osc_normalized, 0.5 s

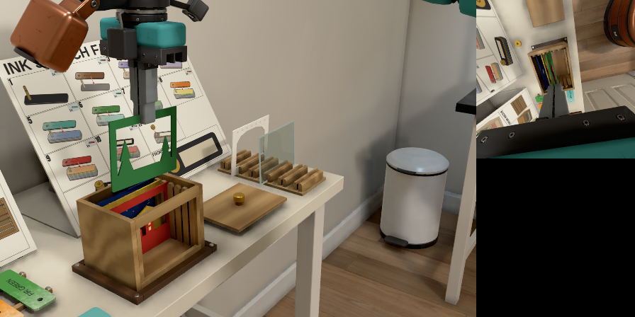R 768 401 1025, -2 6 -100, -93 -37 0, 1. Camera 109 659 1247, 79 -48 -38, -53 -85 -1

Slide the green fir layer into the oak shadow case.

[-0.003, -0.006, -0.004, 0.000, 0.000, 0.000, 1.00]
